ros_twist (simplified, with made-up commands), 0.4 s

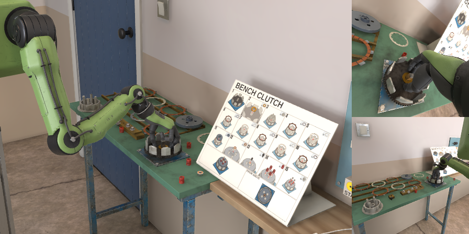R 446 -309 42, 0 0 -100, 84 -54 0, 41, tips 15 18 124, 23 75 125, 6 74 125, -10 41 66. Base. Camera -516 -1612 844, 57 72 -40, 79 -61 1

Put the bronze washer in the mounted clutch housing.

twist: {linear: {x: -0.001, y: -0.001, z: 0.013}, angular: {x: 0.00, y: 0.01, z: -0.03}}
gripper: {position: 0.053}
thumb: {thumb_x: 0.001, thumb_y: -0.024, thumb_z: 0.000}
index: {index_x: 0.000, index_y: 0.023, index_z: 0.000}
middle: {middle_x: 0.002, middle_y: 0.024, middle_z: 0.000}
ring: {ring_x: 0.000, ring_y: 0.000, ring_z: 0.000}
cmd_vel: {linear: {x: 0.000, y: 0.000}, angular: {z: 0.000}}
